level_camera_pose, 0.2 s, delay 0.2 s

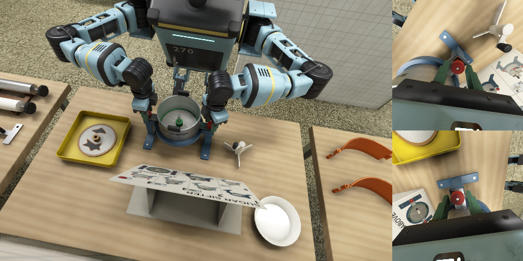R -150 652 466, 0 100 1, 15 -1 99, 39. L 97 652 425, -1 100 0, 40 0 -92, 39. Base. Camera 803, 5 85 52, 100 -6 0
R463663367500600501515499599039 L524663356499600500540500408039 B500500500

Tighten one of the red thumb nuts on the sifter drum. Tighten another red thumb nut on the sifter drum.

R463663367499600501493499600039 L524663356499600499560500420039
